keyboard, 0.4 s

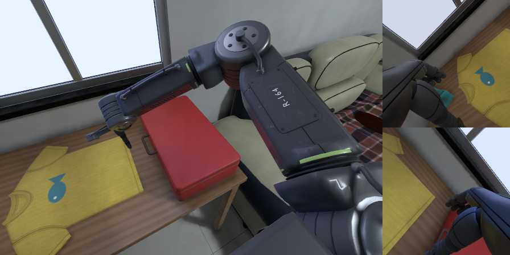R -225 426 381, 4 100 3, -55 0 84, 81, tips 13 -7 104, 18 87 105, 3 87 105, -10 87 102, -24 86 87. L -491 279 92, 0 100 0, 47 0 -88, 81, tips 13 10 103, 18 -89 104, 3 -90 105, -11 -90 102, -24 -88 86. Base. Head -28 45. Camera 627, 0 71 71, 100 0 0

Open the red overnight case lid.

R> d6 f11 w1 i5 q14 l6 x10 thumb 0 6 1 index 0 -4 0 middle 0 -5 0 ring 0 -4 0 little 0 -3 2
